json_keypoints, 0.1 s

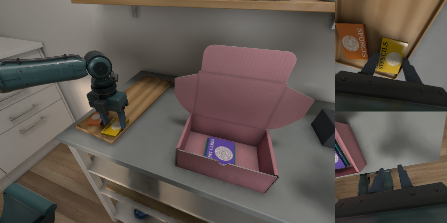R 380 -237 961, -1 -1 -100, 3 -100 1, 32. L 420 351 845, 0 -1 -100, 8 -100 1, 57. Base. Head 22 38. Camera 109 31 1214, 73 29 -62, 37 -93 0
{"right": {"points": [381.0, -235.8, 1081.3, 379.1, -210.4, 961.2, 380.9, -262.6, 961.5]}, "left": {"points": [420.2, 352.7, 965.4, 423.0, 313.0, 845.9, 416.6, 389.5, 844.9]}, "base": [0.0, 0.0, 0.000], "head": [0.376, 0.663]}

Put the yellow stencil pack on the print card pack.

{"right": {"points": [381.3, -235.6, 1081.6, 379.5, -210.2, 961.5, 381.2, -262.4, 961.8]}, "left": {"points": [419.3, 351.8, 980.4, 421.7, 314.8, 860.4, 415.4, 388.5, 860.4]}, "head": [0.374, 0.663]}
